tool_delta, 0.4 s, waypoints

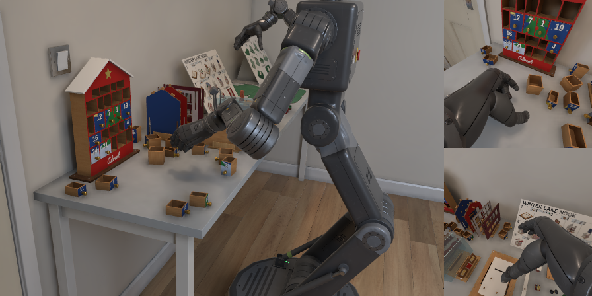R 124 249 1927, -18 86 -47, -94 0 35, 96, tips 15 -12 123, 21 106 124, 4 106 125, -13 107 122, -28 104 102. L -114 496 1342, -26 75 61, 92 0 40, 33, tips 15 -14 124, 15 -80 125, 6 -44 74, -10 -40 66, -22 -39 59. Base. Camera 587, 1 35 94, 100 -3 0

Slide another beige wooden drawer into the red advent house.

R500500500 L437601443454491557501t500500500i500500500m500500499l500500499 B500500500
